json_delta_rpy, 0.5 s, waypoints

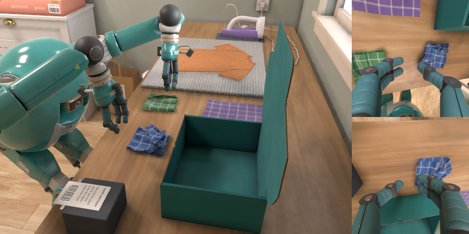R 484 -171 894, 14 17 -98, -23 96 13, 27, tips 0 -23 145, 12 21 147, -12 22 146. L 519 95 907, 8 -24 -97, 19 -95 25, 27, tips 0 22 145, 12 -21 147, -12 -21 147. Base. Camera 953 -783 1382, -36 77 -53, 91 42 0

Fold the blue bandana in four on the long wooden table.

{"right": {"position": {"x": 7.1, "y": -5.7, "z": 1.4}, "rotation": {"roll": -0.3, "pitch": 0.6, "yaw": 0.0}, "thumb": {"thumb_x": 0.0, "thumb_y": -0.4, "thumb_z": -0.1}, "index": {"index_x": 0.0, "index_y": 0.1, "index_z": -0.1}, "middle": {"middle_x": 0.0, "middle_y": -0.3, "middle_z": 0.0}}, "left": {"position": {"x": 2.5, "y": -7.9, "z": -2.7}, "rotation": {"roll": 1.5, "pitch": 1.8, "yaw": 11.5}, "thumb": {"thumb_x": 0.0, "thumb_y": 0.6, "thumb_z": 0.2}, "index": {"index_x": 0.0, "index_y": -0.1, "index_z": 0.3}, "middle": {"middle_x": 0.0, "middle_y": 0.2, "middle_z": 0.0}}, "base": {"forward": -0.1, "left": 0.0, "turn_left": 0.0}}
